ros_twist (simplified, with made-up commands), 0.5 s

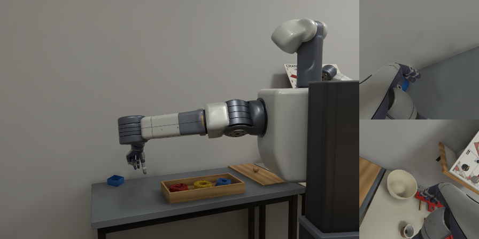R 556 -285 1141, 0 0 -100, 100 0 0, 96, tips 15 -12 123, 21 106 124, 4 106 125, -13 107 122, -28 104 102. L 569 576 890, 5 -13 -99, -89 -45 1, 89, tips 15 5 124, 24 -99 125, 6 -99 125, -10 -40 66, -21 -39 60. Base. Camera -766 445 1281, 99 -5 -11, -6 -100 -3

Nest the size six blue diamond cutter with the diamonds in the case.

right_twist: {linear: {x: 0.000, y: 0.000, z: 0.000}, angular: {x: 0.00, y: 0.00, z: 0.00}}
right_gripper: {position: 0.096}
right_thumb: {thumb_x: 0.000, thumb_y: 0.000, thumb_z: 0.000}
right_index: {index_x: 0.000, index_y: 0.000, index_z: 0.000}
right_middle: {middle_x: 0.000, middle_y: 0.000, middle_z: 0.000}
right_ring: {ring_x: 0.000, ring_y: 0.000, ring_z: 0.000}
right_little: {little_x: 0.000, little_y: 0.000, little_z: 0.000}
left_twist: {linear: {x: 0.093, y: 0.233, z: -0.035}, angular: {x: -0.07, y: -0.10, z: 1.18}}
left_gripper: {position: 0.090}
left_thumb: {thumb_x: 0.000, thumb_y: 0.000, thumb_z: 0.000}
left_index: {index_x: 0.000, index_y: 0.000, index_z: 0.000}
left_middle: {middle_x: 0.000, middle_y: 0.000, middle_z: 0.000}
left_ring: {ring_x: 0.000, ring_y: 0.000, ring_z: 0.000}
left_little: {little_x: 0.000, little_y: 0.000, little_z: 0.000}
cmd_vel: {linear: {x: 0.000, y: 0.000}, angular: {z: 0.000}}
